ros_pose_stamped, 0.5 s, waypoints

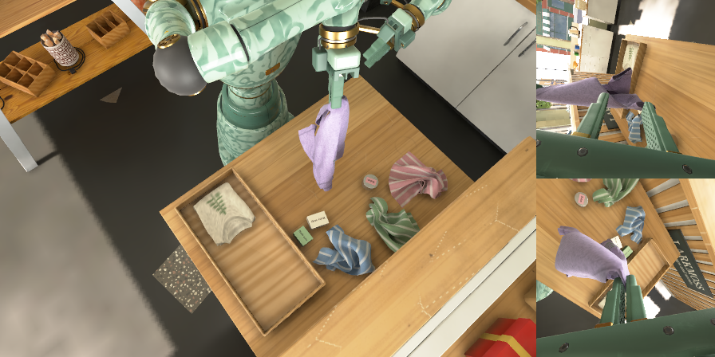R 481 -91 446, 41 -20 -89, 79 -41 45, 4. L 388 149 320, 1 -90 -44, 0 44 -90, 44. Base. Camera 699 -430 1011, -28 20 -94, 61 79 -1
right_pose: {position: {x: 0.4806, y: -0.0908, z: 0.4461}, orientation: {x: 0.830, y: 0.506, z: 0.126, w: 0.195}}
right_gripper: {position: 0.0042}
left_pose: {position: {x: 0.3877, y: 0.1485, z: 0.3198}, orientation: {x: -0.001, y: 0.848, z: -0.530, w: 0.004}}
left_gripper: {position: 0.0442}
base: {forward: 0.0000, left: 0.0000, turn_left: 0.000}

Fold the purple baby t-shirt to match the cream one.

right_pose: {position: {x: 0.4828, y: -0.0922, z: 0.4462}, orientation: {x: 0.907, y: 0.367, z: 0.092, w: 0.183}}
right_gripper: {position: 0.0010}
left_pose: {position: {x: 0.3877, y: 0.1484, z: 0.3199}, orientation: {x: -0.001, y: 0.848, z: -0.530, w: 0.004}}
base: {forward: 0.0002, left: 0.0001, turn_left: 0.000}
